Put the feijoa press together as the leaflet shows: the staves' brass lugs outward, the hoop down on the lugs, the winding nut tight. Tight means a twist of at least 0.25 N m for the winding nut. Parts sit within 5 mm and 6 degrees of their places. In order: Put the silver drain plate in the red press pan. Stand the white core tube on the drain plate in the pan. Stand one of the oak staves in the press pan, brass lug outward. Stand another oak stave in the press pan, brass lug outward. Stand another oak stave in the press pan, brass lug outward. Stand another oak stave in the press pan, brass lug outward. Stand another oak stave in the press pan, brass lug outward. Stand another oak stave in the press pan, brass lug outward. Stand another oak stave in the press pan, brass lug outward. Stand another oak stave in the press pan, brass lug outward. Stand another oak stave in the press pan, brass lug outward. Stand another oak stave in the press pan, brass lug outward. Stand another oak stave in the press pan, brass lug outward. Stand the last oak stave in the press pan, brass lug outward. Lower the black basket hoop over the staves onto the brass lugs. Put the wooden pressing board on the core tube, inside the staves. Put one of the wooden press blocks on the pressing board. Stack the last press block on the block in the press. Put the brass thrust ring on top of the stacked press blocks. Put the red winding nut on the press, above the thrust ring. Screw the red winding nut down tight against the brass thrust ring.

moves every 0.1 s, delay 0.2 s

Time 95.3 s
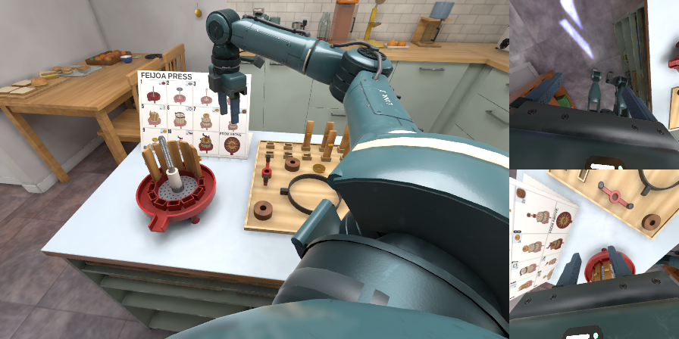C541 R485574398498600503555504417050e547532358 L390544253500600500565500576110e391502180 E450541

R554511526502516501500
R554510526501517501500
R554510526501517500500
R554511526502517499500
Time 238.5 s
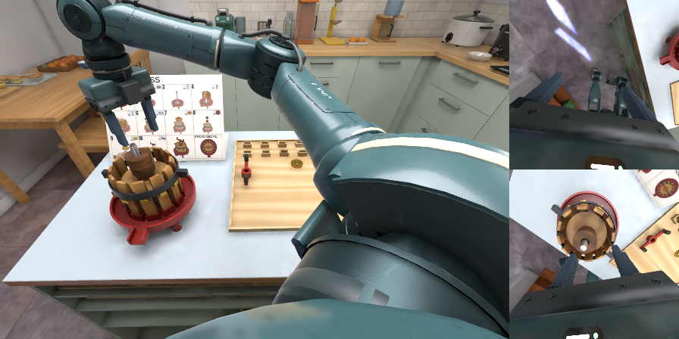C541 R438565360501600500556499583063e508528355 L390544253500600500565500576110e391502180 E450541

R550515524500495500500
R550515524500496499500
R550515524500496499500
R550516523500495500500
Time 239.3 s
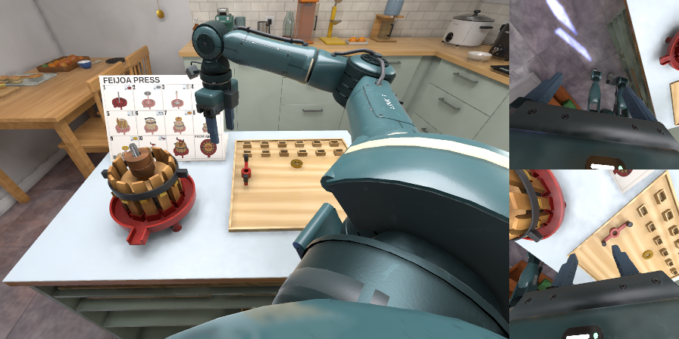C541 R481577380501600500544499590063e549535357 L390544253500600500565500576110e391502180 E450541

R550514524500496500500
R550515524500495499500
R550515524500495499500
R549515524500495500500
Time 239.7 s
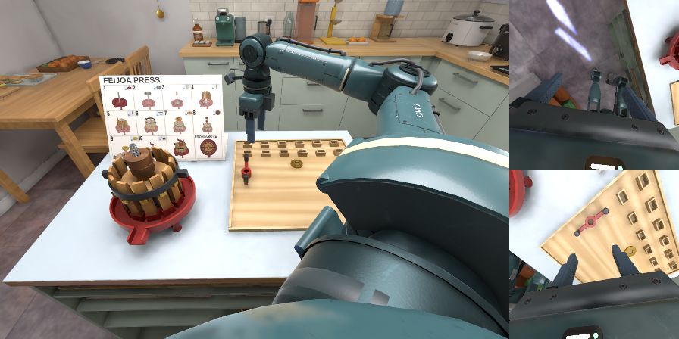C541 R504584391501600500537500593063e565538352 L390544253500600500565500576110e391502180 E450541

R549516524500496500500
R548519523500496500500
R540523519500496500500
R531527515501497500500
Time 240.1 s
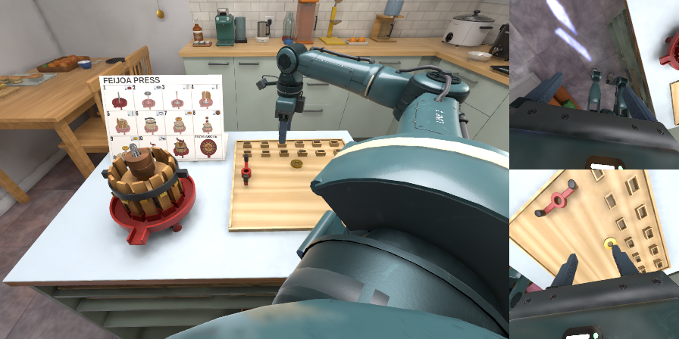C541 R526591401501600500531500595063e575539346 L390544253500600500565500576110e391502180 E450541

R519532509501498500500
R508535504
R501534502
R500531501
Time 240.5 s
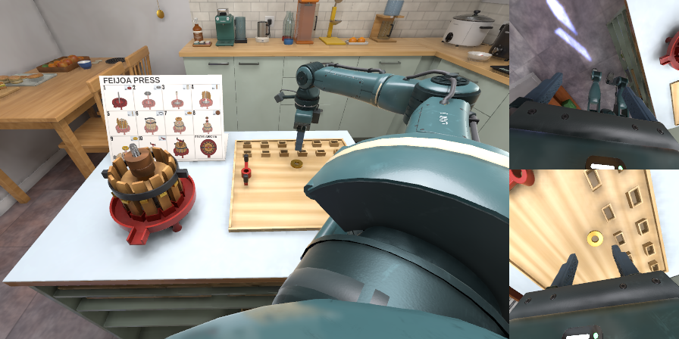C541 R538604407501600500527500596063e578540344 L390544253500600500565500576110e391502180 E450541

R500523500
R500514500
hold
R499501500
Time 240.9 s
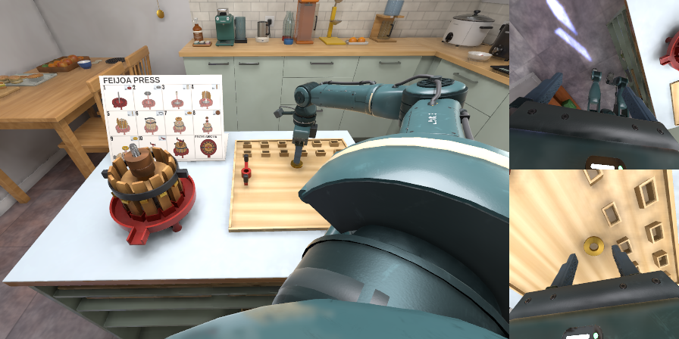C541 R538616407501600500527500596063e576541345 L390544253500600500565500576110e391502180 E450541

hold
R500500500
R500501500
R500505500
R500509500499500499500
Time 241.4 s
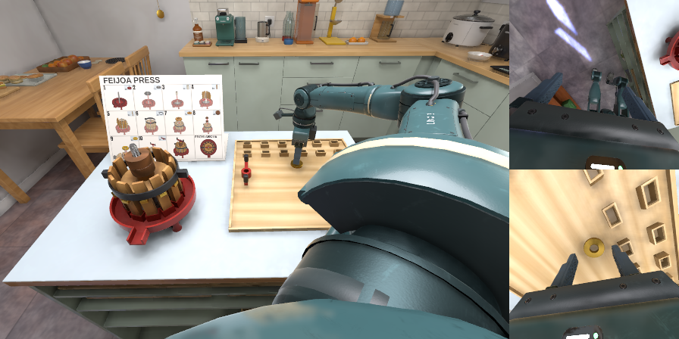C541 R538617407501600500527499596063e576541346 L390544253500600500565500576110e391502180 E450541

R500515500
R499518500
R500515500
R500509500
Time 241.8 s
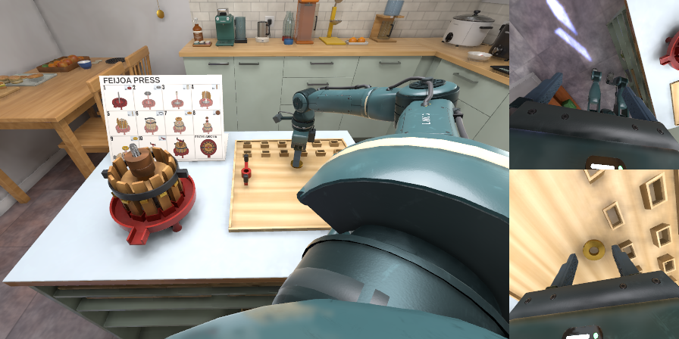C541 R538621407502600499527500596063e575542347 L390544253500600500565500576110e391502180 E450541

R500504500
hold
hold
R500502499500499500472
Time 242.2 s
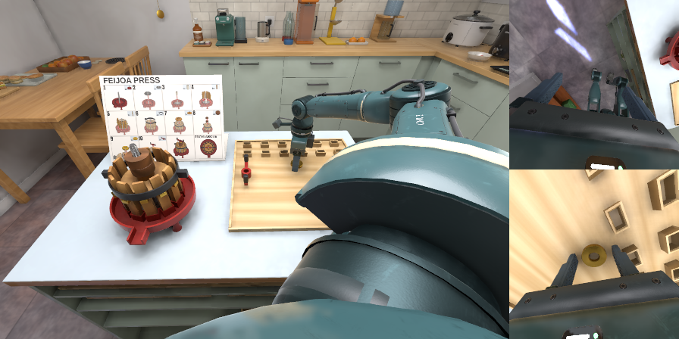C541 R538625407502600500527500596063e573543348 L390544253500600500565500576110e391502180 E450541

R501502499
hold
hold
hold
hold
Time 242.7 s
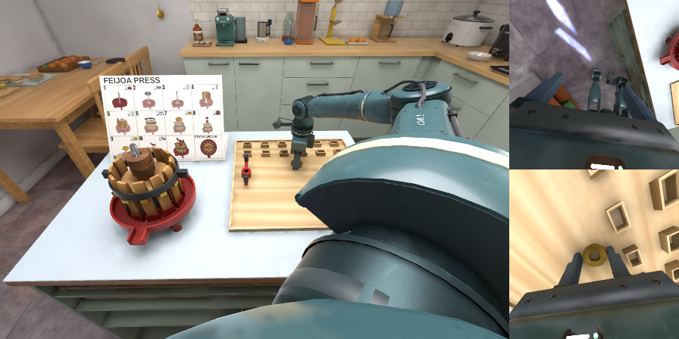C541 R538625407501600500526500597043e574543347 L390544253500600500565500576110e391502180 E450541

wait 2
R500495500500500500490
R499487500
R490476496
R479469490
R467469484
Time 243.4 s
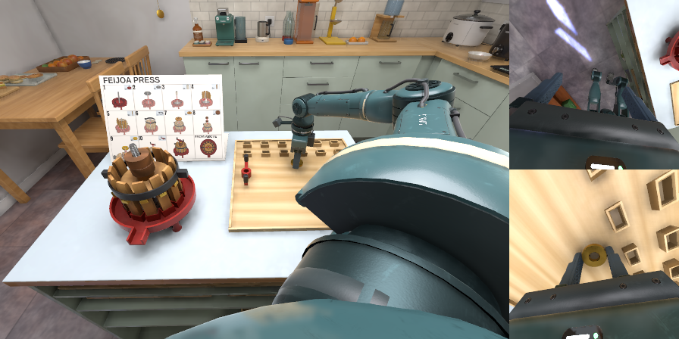C541 R538623407501600500526500597043e574543347 L390544253500600500565500576110e391502180 E450541

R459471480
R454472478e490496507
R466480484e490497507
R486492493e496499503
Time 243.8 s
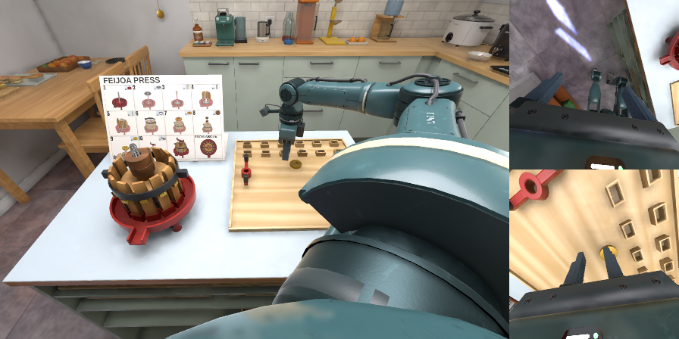C541 R524610400501600500526500597033e575541347 L390544253500600500565500576110e391502180 E450541

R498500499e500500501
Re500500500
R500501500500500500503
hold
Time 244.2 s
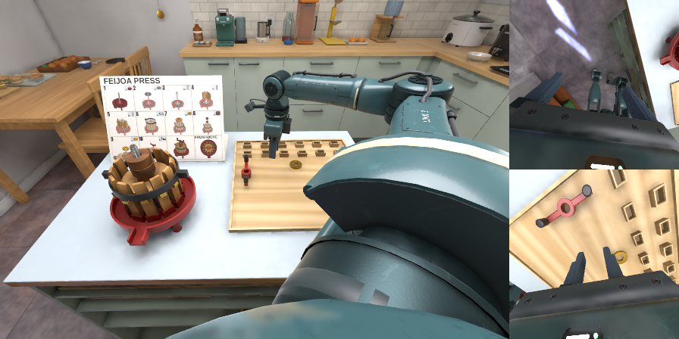C541 R515605396501600500526500597033e572541348 L390544253500600500565500576110e391503180 E450541

hold
R505501503500500500526
R512502506
R524504511
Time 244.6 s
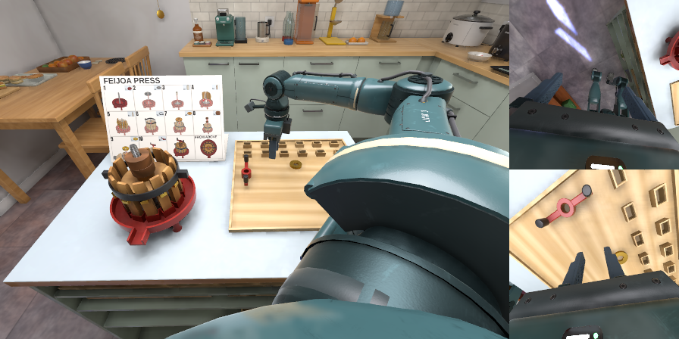C541 R515605396501600500526500597036e572541348 L390544253500600500565500576110e391502180 E450541

R533507516500499500500
R536510518
R534514517
R525518513
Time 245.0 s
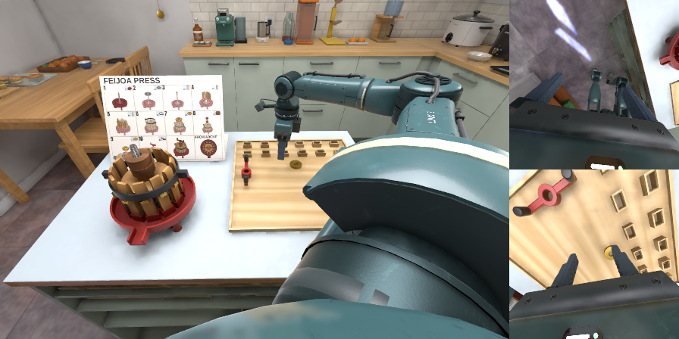C541 R525607401501600500525500597062e575541347 L390544253500600500565500576110e391502180 E450541

R514521507
R505518503
R502512501
R500505500
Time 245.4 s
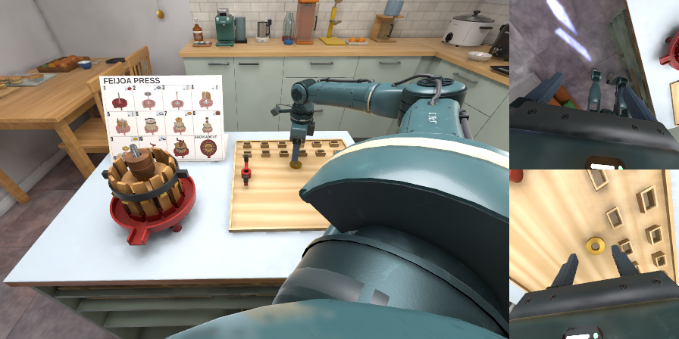C541 R536614406501600500525500597062e576541346 L390544253500600500565500576110e391502180 E450541

R500501499500500501500
hold
R500500500
R500501500
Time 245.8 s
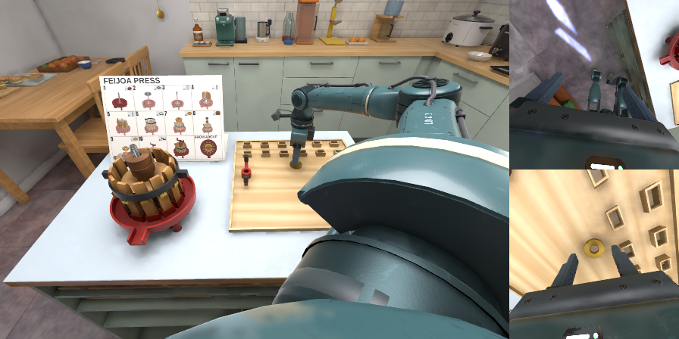C541 R537618406501600500525500597062e576542346 L390544253500600500565500576110e391502180 E450541

R500505500
R501509500
R501515500
R501518500
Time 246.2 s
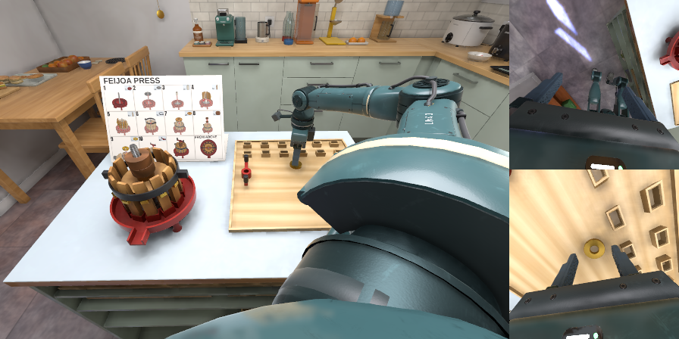C541 R537619406501600500525500597062e576542346 L390544253500600500565500576110e391502180 E450541

R500515500
R500509500
R500505500
hold
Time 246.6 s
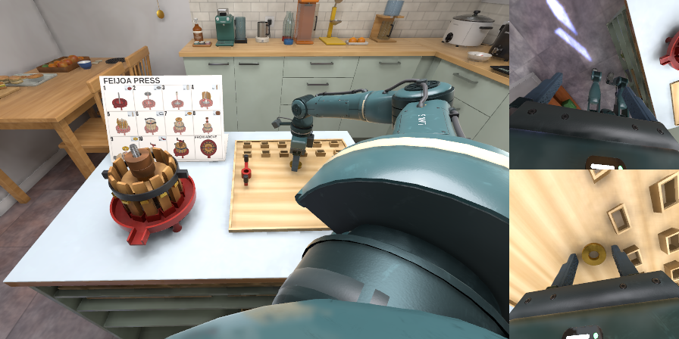C541 R537625406501600500525500597062e574543347 L390544253500600500565500576110e391502180 E450541

hold
R501502500500499500473
hold
hold
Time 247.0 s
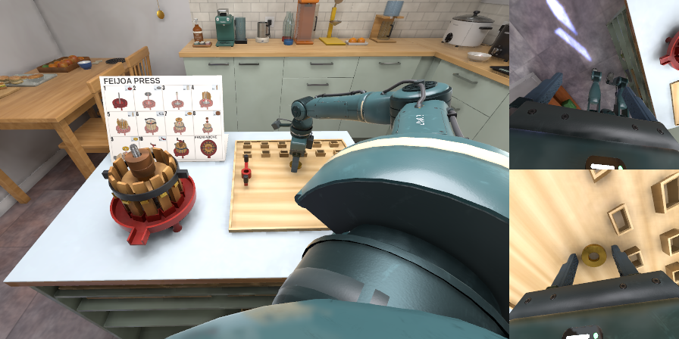C541 R537626407501600500525500597062e574543347 L390544253500600500565500576110e391503180 E450541

hold
hold
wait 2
R500496499500500500490
R498488499
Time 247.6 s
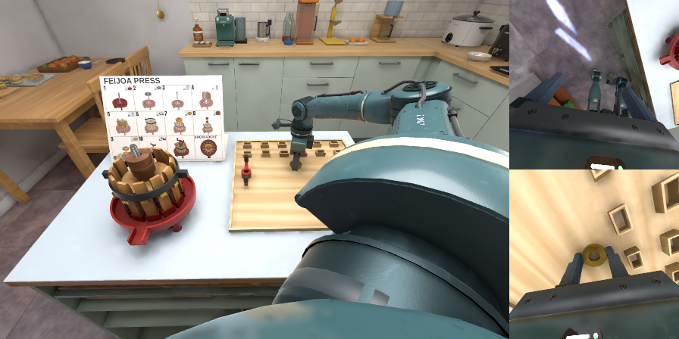C541 R537626407501600500524500597043e574543347 L390544253500600500565500576110e391503180 E450541

R490476496
R480469490
R468468484
R459470480
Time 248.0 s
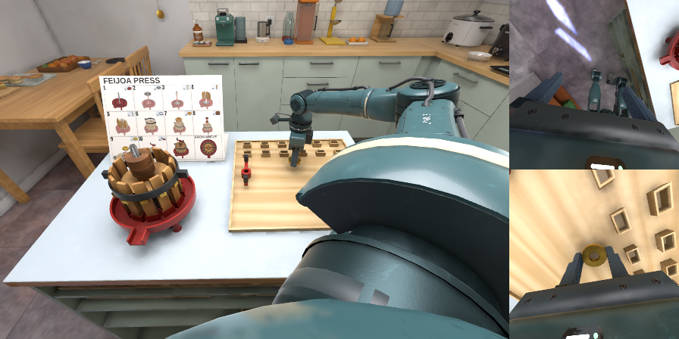C541 R534619405500600500524500597043e575542346 L390544253500600500565500576110e391502180 E450541

R454472478
R453473478
R453473478
R453473478e478496513
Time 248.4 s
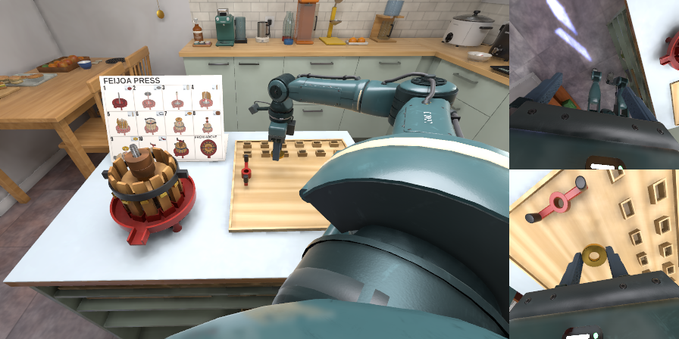C541 R516606396501600500524500597043e573541348 L390544253500600500565500576110e391502180 E450541

R454474478e475494514
R453473478
R454474478
R454474477
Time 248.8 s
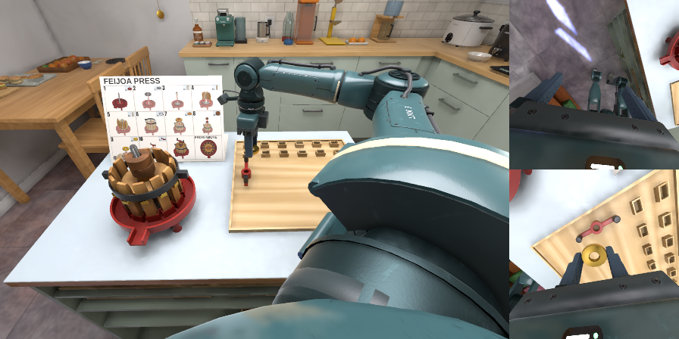C541 R495594387501600500524500597043e564540353 L390544253500600500565500576110e391502180 E450541

R453473478
R453473478
R454473478e459486505
R454474478e458484502
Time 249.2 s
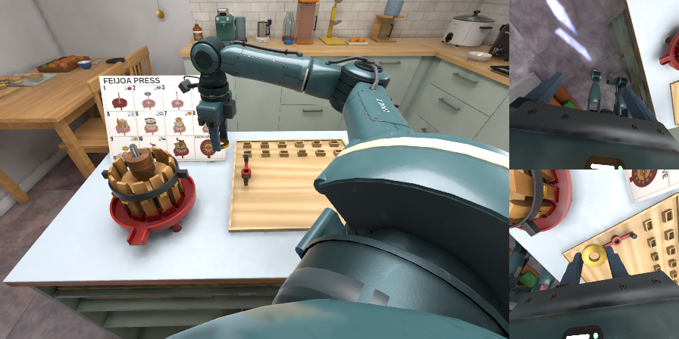C541 R474582377500600500524500597043e548538358 L390544253500600500565500576110e391502180 E450541

R454473478e455486499
R453474477
R455474478
R457476480
